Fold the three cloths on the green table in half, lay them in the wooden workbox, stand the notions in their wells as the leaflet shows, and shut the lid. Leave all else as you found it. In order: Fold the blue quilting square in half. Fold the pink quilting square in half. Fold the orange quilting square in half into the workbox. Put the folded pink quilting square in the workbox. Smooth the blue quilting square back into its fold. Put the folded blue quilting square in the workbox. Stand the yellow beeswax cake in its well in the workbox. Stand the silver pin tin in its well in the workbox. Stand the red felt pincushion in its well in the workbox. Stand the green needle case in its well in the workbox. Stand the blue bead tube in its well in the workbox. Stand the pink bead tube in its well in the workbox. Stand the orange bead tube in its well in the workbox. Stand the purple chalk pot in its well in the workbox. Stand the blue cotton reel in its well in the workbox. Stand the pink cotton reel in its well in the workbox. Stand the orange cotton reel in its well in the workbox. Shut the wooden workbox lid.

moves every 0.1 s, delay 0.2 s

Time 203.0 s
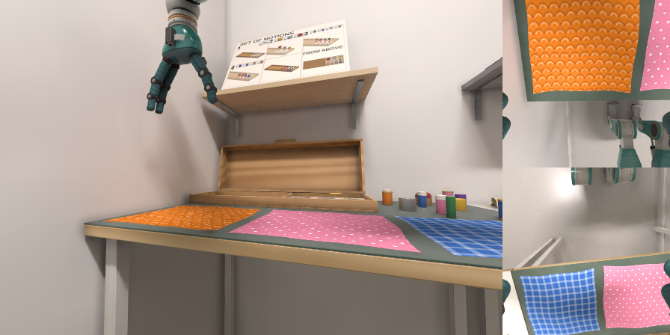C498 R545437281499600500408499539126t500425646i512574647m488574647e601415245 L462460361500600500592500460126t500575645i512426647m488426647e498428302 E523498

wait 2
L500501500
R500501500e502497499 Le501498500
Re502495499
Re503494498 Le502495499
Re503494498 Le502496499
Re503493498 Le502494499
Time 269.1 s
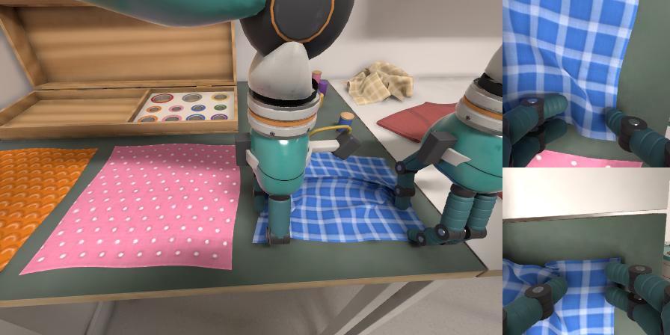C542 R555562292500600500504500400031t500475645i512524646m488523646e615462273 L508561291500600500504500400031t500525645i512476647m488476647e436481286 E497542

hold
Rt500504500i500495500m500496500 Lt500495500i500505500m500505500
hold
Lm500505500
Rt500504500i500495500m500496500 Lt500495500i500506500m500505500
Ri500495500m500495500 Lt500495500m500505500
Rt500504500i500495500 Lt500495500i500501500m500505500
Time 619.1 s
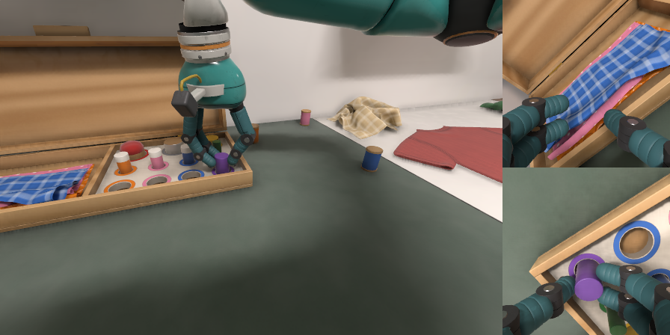C529 R488542333503599514402500522016t500483646i512516646m488516647e560490326 L406532295474546585577563490029t500524645i512477647m488477647e446549190 E476530

Rt500507497
Rm500494498
Ri500496499
hold
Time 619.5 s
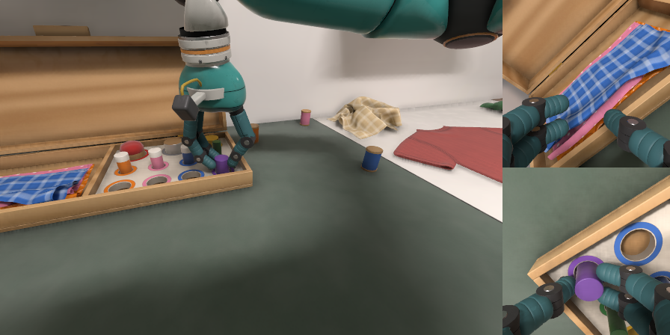C529 R488543333503599514402500522016t500484646i512517646m488516647e560491326 L406532295474546585577563490029t500524645i512477647m488477647e447549190 E476530

hold
Rt500503499i500498499m500497499
Rt500500501i500500499m500499500
Rt500499500i500502500m500502500
Rt500498500i500503500m500503500
Rt500496499i500504500m500504499
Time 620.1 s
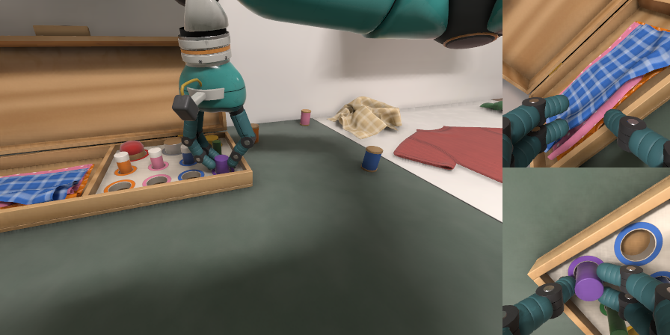C529 R488543333503599514402500522017t500483646i512517646m488517647e560491326 L406532295474546585577563490029t500524645i512477647m488477647e447549190 E476530

Rt500494499i500505500m500505499
Ri500502501
Ri500501500m500502500
Rt500499500
hold
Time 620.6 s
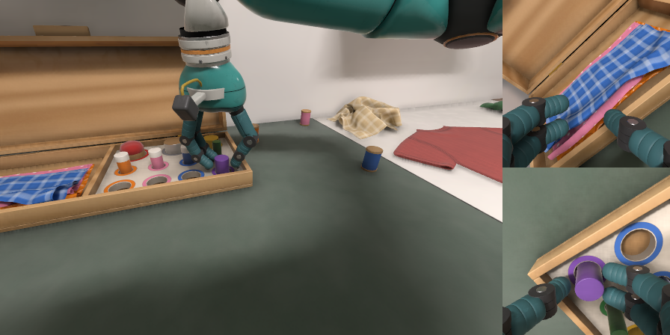C529 R488543333503599514402500522028t500477645i512522646m488522646e560491326 L406532295474546585577563490029t500524645i512477647m488477647e447549190 E476530

hold
R500497500t500497500i500504500m500503500
R500493500
R500490500
R501488500
R505487501
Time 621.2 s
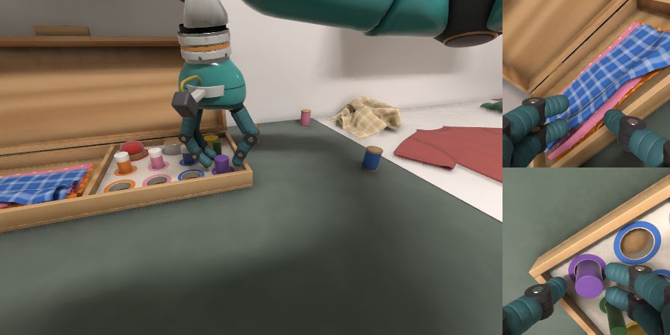C529 R488541333503599514402500522033t500474645i512524646m488525647e560490326 L406532295474546585577563490029t500524645i512477647m488477647e447549190 E476530

R511488502
R520492502499499500500
R528496503
R534497504499499500500e535491497
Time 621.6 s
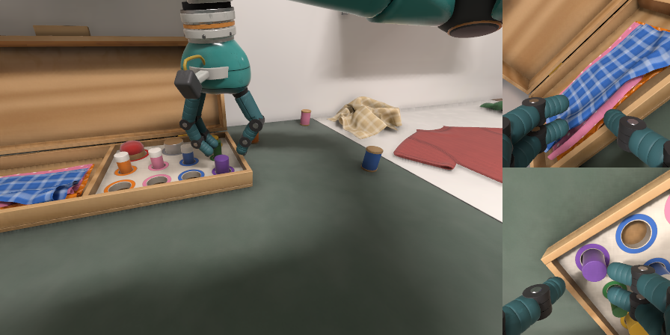C529 R490536333503599514402500522035t500474645i512526646m488526647e562488327 L406532295474546585577563490029t500524645i512477647m488477647e447549190 E476530

R539497505e539489495
R542497506498499500500e543488492
R545499507498498500500
R546499508498498500500
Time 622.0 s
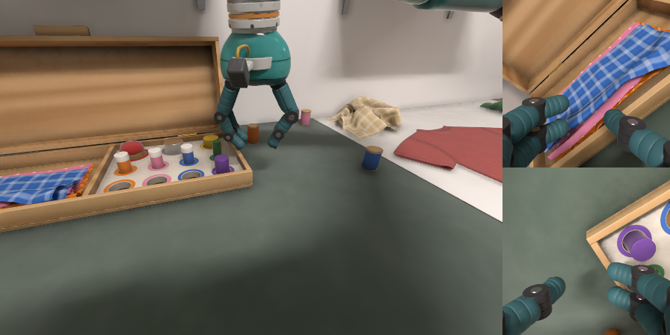C529 R504534335503599513402500521035t500474645i512526646m488526647e577484325 L406532295474546585577563490029t500524645i512477647m488477647e446549190 E476530

R547499508498498500500
R547499508
R546500507498498500500
R544500507
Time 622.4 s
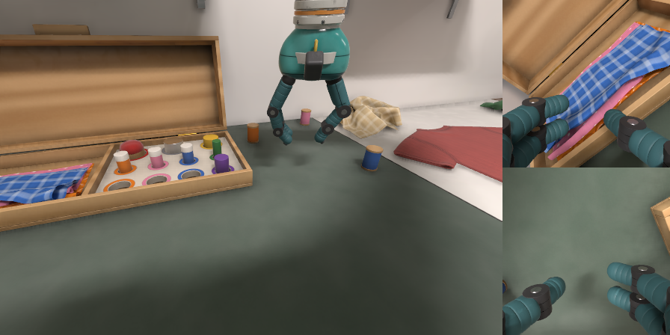C529 R524534338502599510402500518035t500474645i512526646m488526647e596478319 L405531295474546585577563490029t500524645i512477647m488477647e446549190 E476530

R541499508499499500500
R537499507499499500500
R533499505498498500500
R528499505
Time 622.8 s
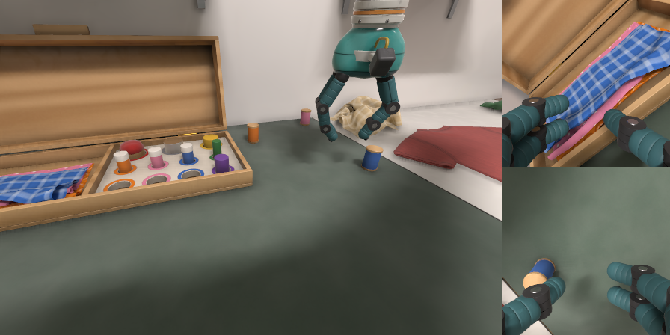C529 R542533341501600509401500515035t500474645i512526646m488526647e611469309 L405532295474546585577563490029t500524645i512477647m488477647e446549190 E476530

R524500505
R514500502
hold
R500500500
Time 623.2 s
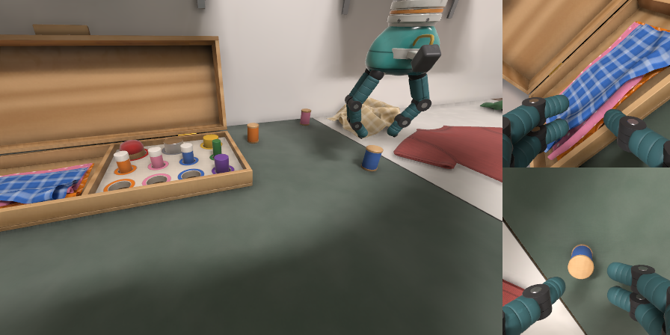C529 R555533343501600507401500514035t500473645i512526646m488526647e617461302 L405532295474546585577563490029t500524645i512477647m488477647e446549190 E476530

hold
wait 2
R500502499
R500504499
R500506499
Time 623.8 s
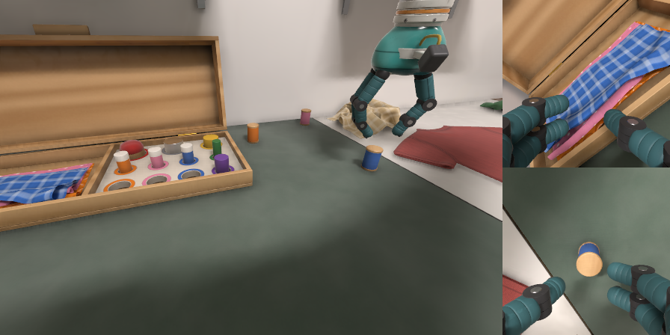C529 R556533344501600507401500514035t500473645i512526646m488526647e618460302 L406532295474546585577563490029t500524645i512477647m488477647e446549190 E476530

R499506499
R499507499
R500508499
R500509499
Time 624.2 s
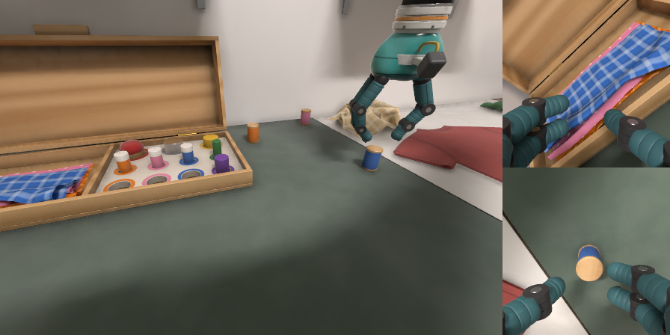C529 R556535343501600507401500514035t500473645i512526646m488526647e618461302 L406532295474546585577563490029t500524645i512477647m488477647e446549190 E476530

R500509499
R500509500
R500508500
R500507500
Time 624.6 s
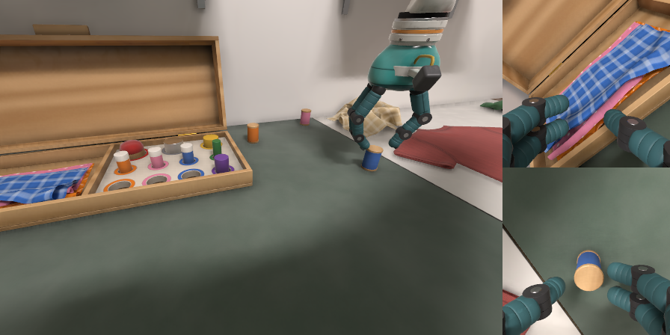C529 R556539343501600507401500514035t500473645i512526646m488526647e618462302 L406532295474546585577563490029t500524645i512477647m488477647e446549190 E476530

R500507500
R500506500
R500504500
R500502500
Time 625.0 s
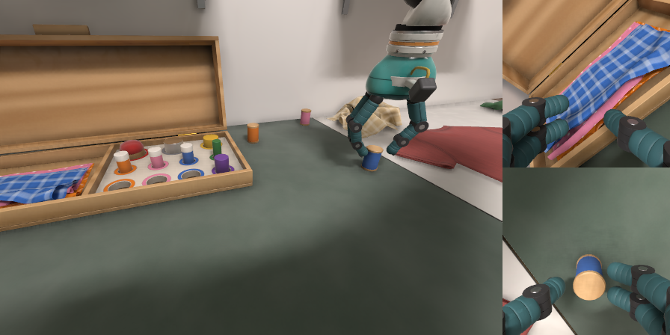C529 R556542343501600507401500514035t500473645i512526646m488526647e618464303 L406532295474546585577563490029t500524645i512477647m488477647e446549190 E476530

hold
hold
Rt500503500i500496500m500496500
Rt500504500m500495500
Rt500504500i500496500m500495500
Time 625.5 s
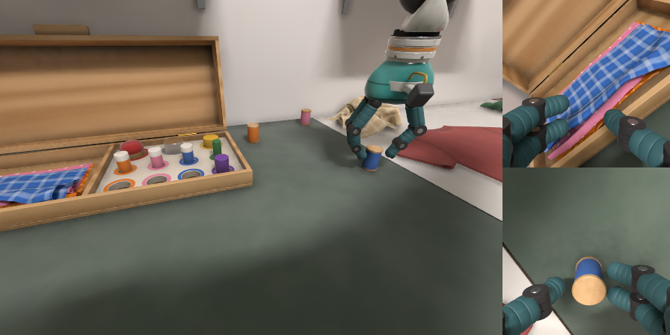C529 R556543343501600507401500514035t500474645i512526646m488526647e617465303 L405532295474546585577563490029t500524645i512477647m488477647e446549190 E476530

Rt500504500i500496500m500495500
Rt500504500i500496500m500495500
Rt500504500i500496500m500495500
Rt500504500i500496500m500495500
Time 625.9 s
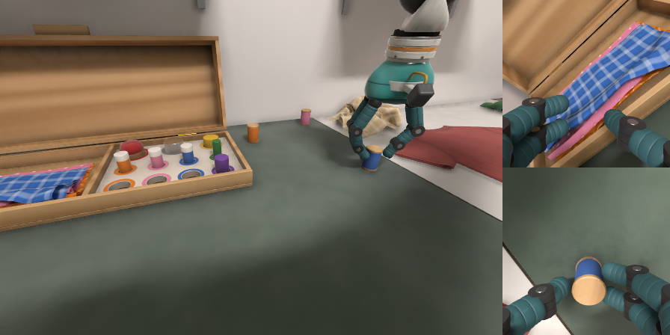C529 R556543343501600507401500514025t500479645i512521646m488520647e617465303 L405532295474546585577563490029t500524645i512477647m488477647e446549190 E476530

Rt500499500i500496500m500499500
Ri500499500
Rt500504499m500497499
Rt500507498i500499499m500496498
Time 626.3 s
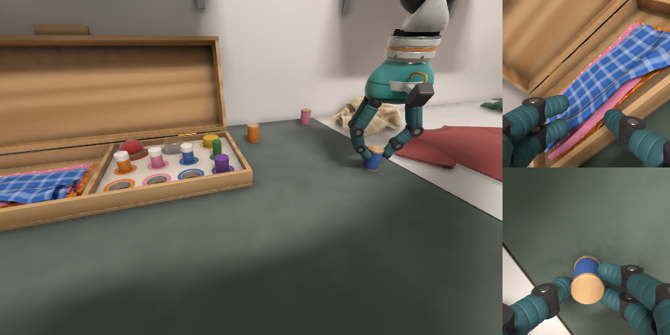C529 R556543343501600507401500514021t500480646i512517647m488517647e617465303 L405532295474546585577563490029t500524645i512477647m488477647e446549190 E476530

Rt500505499m500496499
Ri500498499
hold
hold
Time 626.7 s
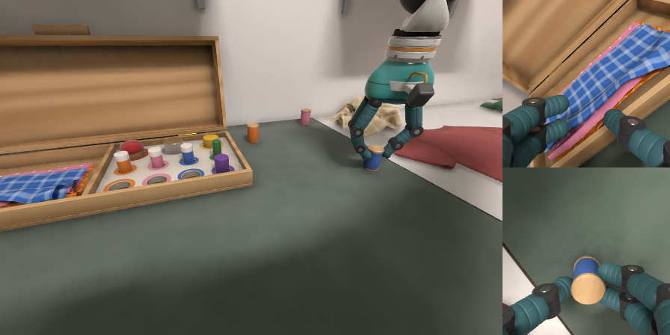C529 R556543343501600507401500514019t500481645i512518646m488517647e617465303 L405532295474546585577563490029t500524645i512477647m488477647e446549190 E476530

hold
Rt500504499
hold
hold
Ri500497500m500495499
Ri500497499m500495498
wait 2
R499494500t500505498
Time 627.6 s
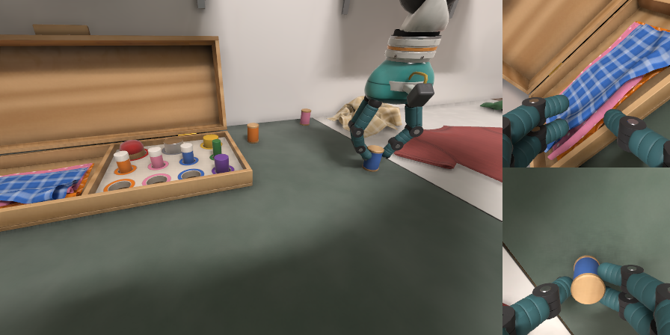C529 R556543343501600507401500514019t500481645i512517646m488516647e617465303 L406532295474546585577563490029t500524645i512477647m488477647e446549190 E476530

R498487500
R493485499
R487488497
R480492495
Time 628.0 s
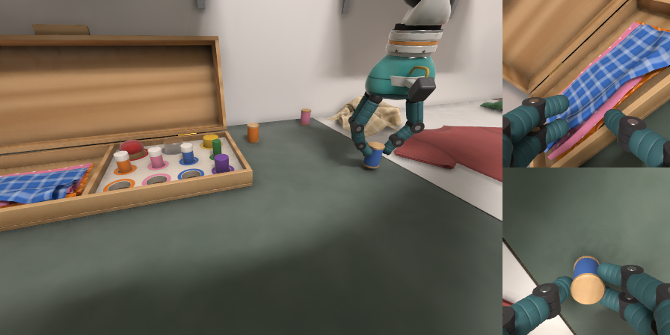C529 R555541343501600507401500514019t500481645i512517646m488516647e618464303 L405532295474546585577563490029t500524645i512477647m488477647e446549190 E476530

R474494495500501500500
R471495494
R470494493500501500500e482512516
R467493492500501500500
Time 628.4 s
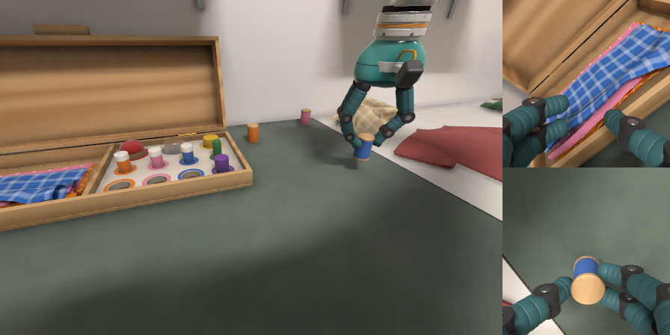C529 R547536341501600507401500514019t500481645i512517646m488516647e614467306 L405532295474546585577563490029t500524645i512477647m488477647e446549190 E476530

R464493492500502500500
R464494493
R464495493500501500500
R463496492500501500500
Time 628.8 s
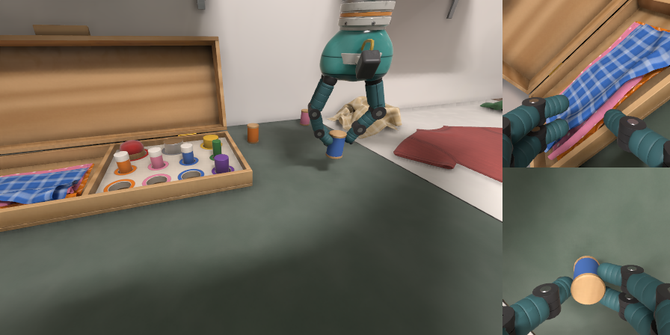C529 R533534338502600507401500516019t500481645i512517646m488516647e605474314 L405532295474546585577563490029t500524645i512477647m488477647e446549190 E476530

R461497492
R461497492500501501500
R462497491500502501500
R463497492
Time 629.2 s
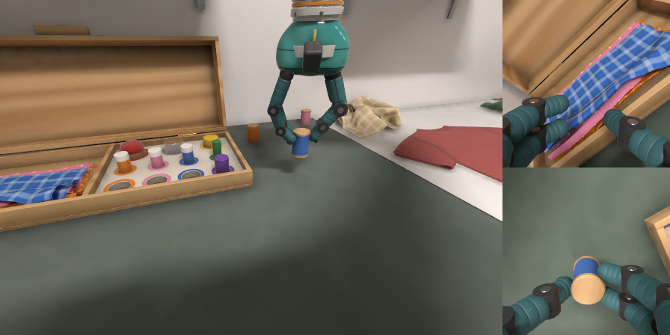C529 R518532335502600507402501518019t500482645i512517646m488516647e590480321 L406532295474546585577563490029t500524645i512477647m488477647e446549190 E476530

R463497492e462502510
R463498493500501500500e463493510
R463499494e464492508
R466500495501501500500e466497504
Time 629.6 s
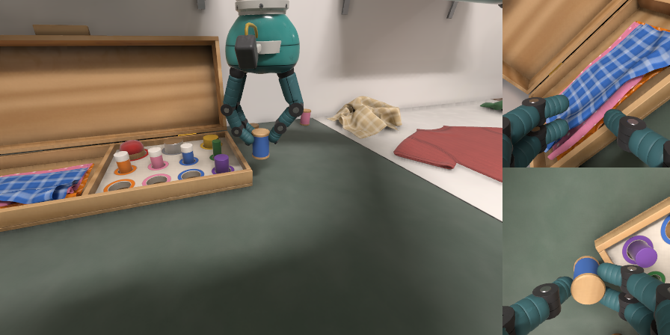C529 R501531331501600507402500520019t500482645i512517646m488516647e574483326 L406532295474546585577563490029t500524645i512477647m488477647e446549190 E476530

R468501496
R470502497500501501500
R473504498
R478507500
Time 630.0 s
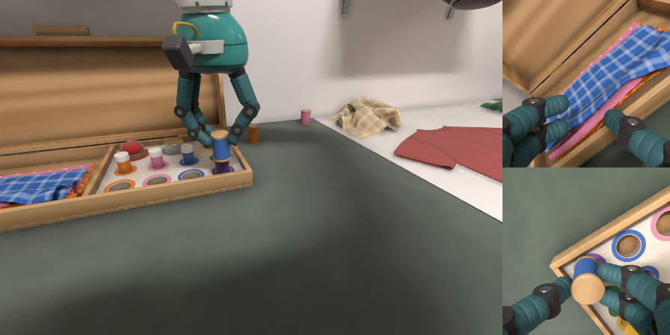C529 R486531329502600507402500521019t500482645i512517646m488516647e559481328 L405532295474546585577563490029t500524645i512477647m488477647e447549190 E476530

R483511502
R490514502
R495514502
R498509501
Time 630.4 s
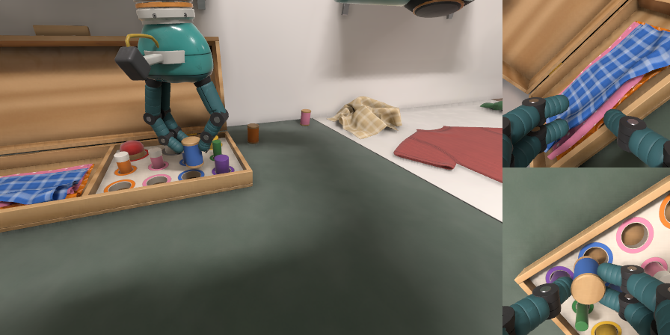C529 R477534329501600506402500522019t500482645i512517646m488516647e550484328 L406532295474546585577563490029t500524645i512477647m488477647e447549190 E476530

hold
hold
hold
R499501500
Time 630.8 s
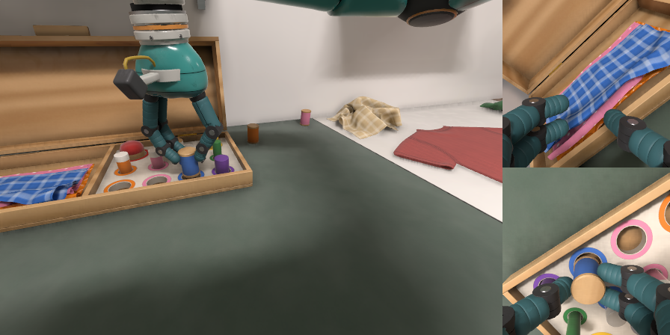C529 R475538329501600507402500522019t500482645i512517646m488516647e549485327 L406532295474546585577563490029t500524645i512477647m488477647e446549190 E476530

R499502500
R499503500
R500503500
R500503500
R500503500
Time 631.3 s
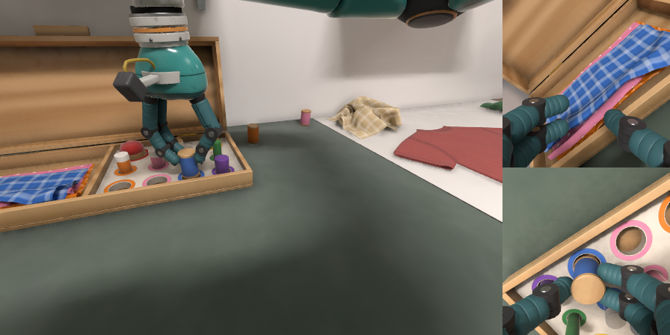C529 R475539329501600507402500522019t500482645i512517646m488516647e549486327 L406532295474546585577563490029t500524645i512477647m488477647e446549190 E476530

R500504500
R500504500500500499500
R500504500
R500503500
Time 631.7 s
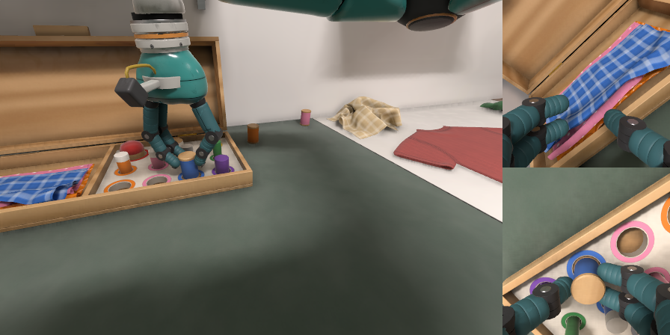C529 R475540329501600507402500522019t500482645i512517646m488516647e549487327 L406532295474546585577563490029t500524645i512477647m488477647e446549190 E476530

R500503500
R500503500
hold
R500502500
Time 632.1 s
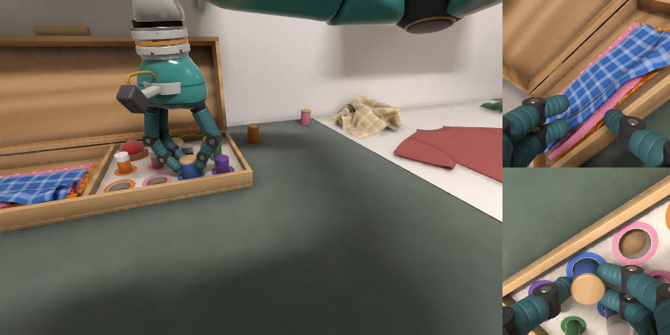C529 R475542329502600507402500522019t500482645i512517646m488516647e548487327 L406532295474546585577563490029t500524645i512477647m488477647e446549190 E476530

hold
hold
hold
Rt500502500i500499500m500498500
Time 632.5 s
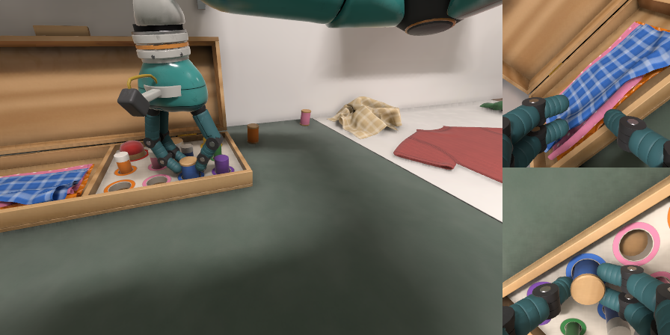C529 R475542329502600507402500522018t500481645i512517646m488516646e548488327 L406532295474546585577563490029t500524645i512477647m488477647e446549190 E476530

Rt500501500i500500501m500500501
Rt500499500i500502500m500502500
Rt500497500i500503500m500503500
Rt500496499i500504499m500504499
Rt500495500i500505500m500506500
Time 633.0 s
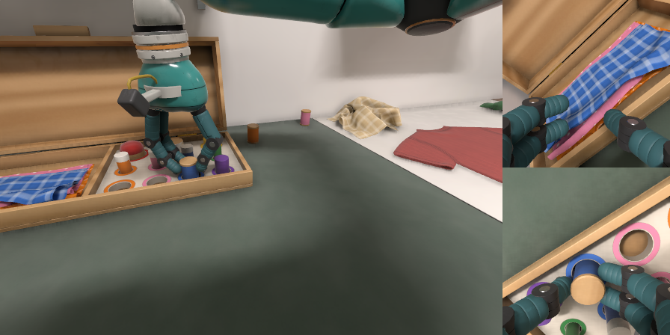C529 R475542329502600507402500522021t500480645i512518646m488518647e548488327 L406532295474546585577563490029t500524645i512477647m488477647e446549190 E476530

hold
hold
Rm500502500
hold
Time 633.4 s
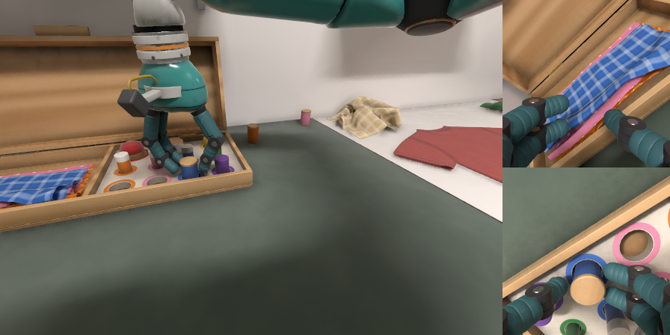C529 R475542329502600507402500522031t500475645i512523646m488523647e548488326 L406532295474546585577563490029t500524645i512477647m488477647e446549190 E476530

hold
R500497500i500501500
R500493500
R500489500
R501488500
R505489501
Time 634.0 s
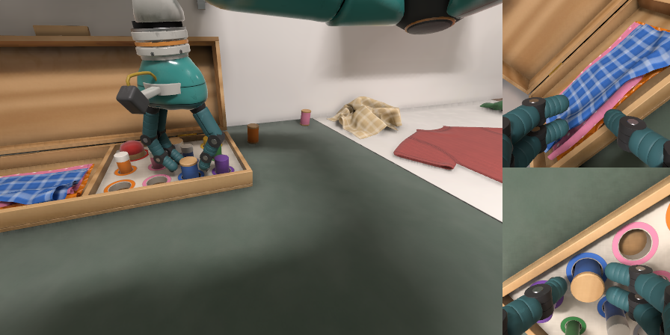C529 R475541329502600507402500522033t500475645i512524646m488524647e548487327 L406532295474546585577563490029t500524645i512477647m488477647e446549190 E476530

R510490501
R517492502501500500500
R523495503501499500500
R528497505501498500500
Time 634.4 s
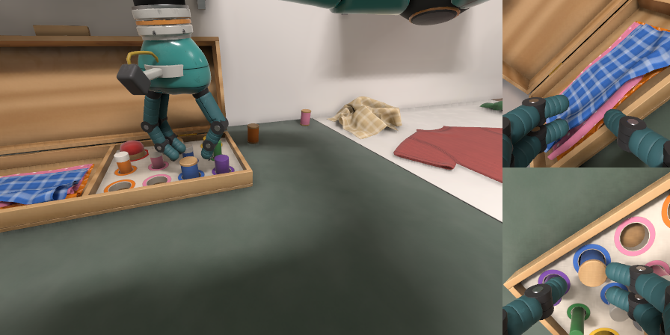C529 R477536329502600507402500522033t500475645i512524646m488524647e550485327 L406532295474546585577563490029t500524645i512477647m488477647e447549190 E476530

R531498507501498500500
R533499512501497499500
R535500516501496499500
R537501518501496499500e537490496
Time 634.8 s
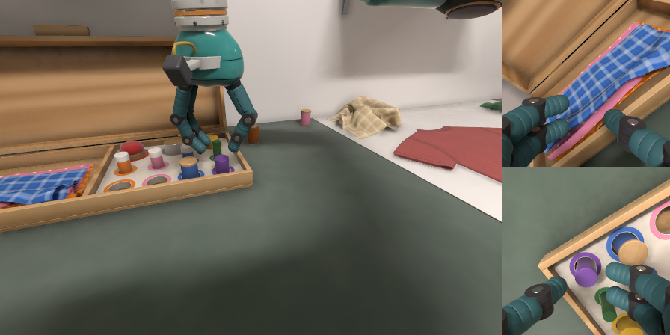C529 R488534331501600509402499519033t500475645i512524646m488524647e562483328 L406532295474546585577563490029t500524645i512477647m488477647e446549190 E476530

R537502520502496500500e537490494
R534502525502495500500e532490494
R530501531501495500500
R526501535501495499500
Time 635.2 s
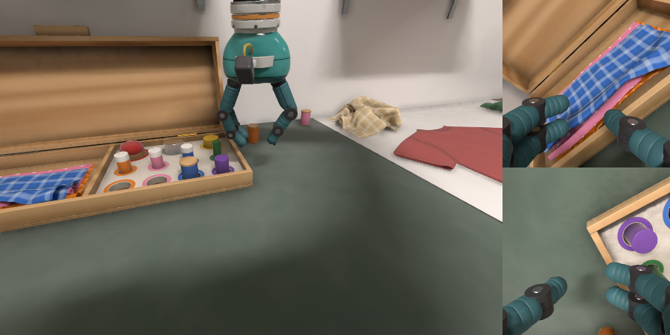C529 R504535339501599511401500514033t500475645i512524646m488524647e577480326 L406532295474546585577563490029t500524645i512477647m488477647e446549190 E476530

R524501538502494499500
R524501540502494500500
R524501541502494500500
R523501541502494500500
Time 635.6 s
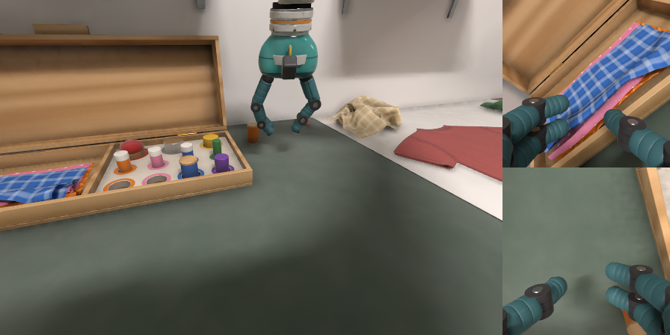C529 R515535354501599514400500505033t500475645i512524646m488524647e586476324 L405531295474546585577563490029t500524645i512477647m488477647e446549191 E476530

R522501540502494500500
R520500539502495500500
R518500539501496500500
R515500538501497500500
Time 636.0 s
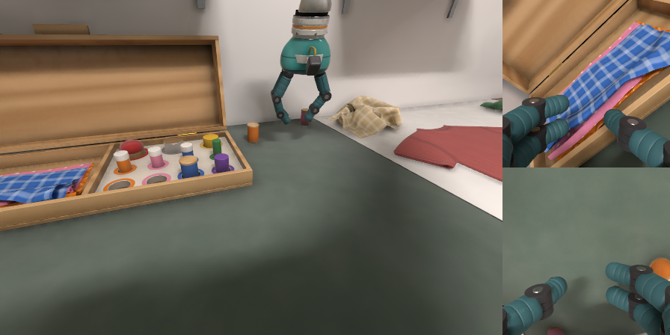C529 R525535371499599516400500497033t500475645i512524646m488524647e589475323 L405531295474546585577563490029t500524645i512477647m488477647e446549191 E476530

R513500537501497500500
R512499535
R511499532500498500500
R510500529
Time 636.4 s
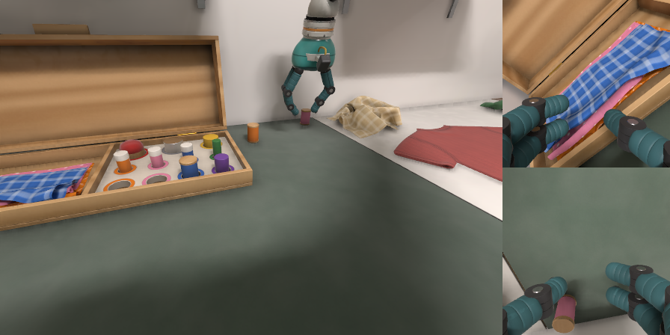C529 R532535388498599517400500491033t500475645i512524646m488524647e585475324 L405531295474546585577563490029t500524645i512477647m488477647e446549191 E476530

R509500527501498499500
R508499525
R507499521501499500500
R505500512
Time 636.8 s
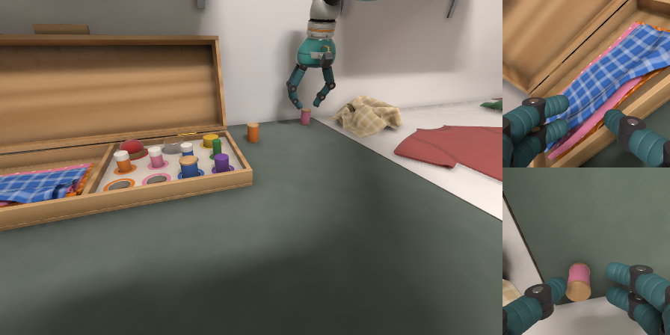C529 R537535401498599516401500489033t500475645i512524646m488524647e576475327 L406531295474546585577563490029t500524645i512477647m488477647e446549191 E476530

hold
R500500500
hold
hold
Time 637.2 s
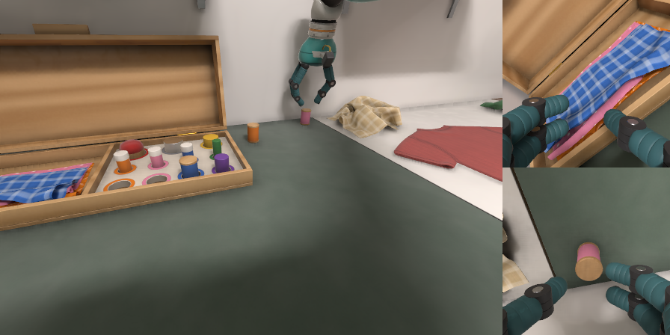C529 R539535407498598517401500488033t500475645i512524646m488524647e571475328 L406531295474546585577563490029t500524645i512477647m488477647e446549191 E476530

R500502500
R500504500
R500505500
R499506500
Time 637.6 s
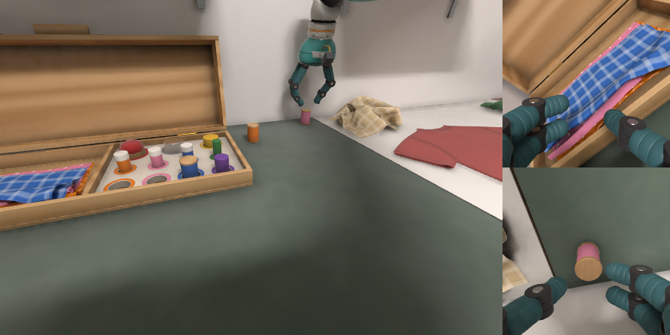C529 R539535407498598517401500488033t500475645i512524646m488524647e571475328 L406531295474546585577563490029t500524645i512477647m488477647e446549191 E476530

R499507500
R500508500
R500508500
R500508500
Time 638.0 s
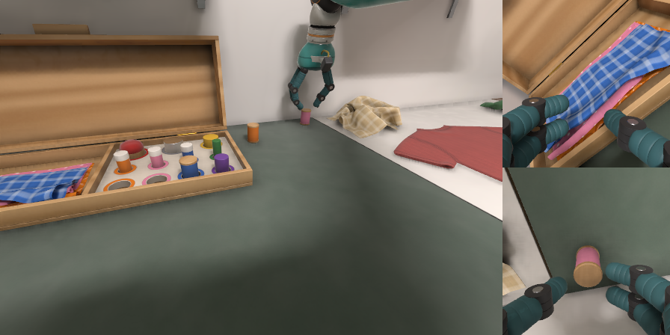C529 R539538407498598517401500488033t500475645i512524646m488524647e570476328 L405531295474546585577563490029t500524645i512477647m488477647e446549191 E476530

R500507500
R501506500
R500506500
R500505500
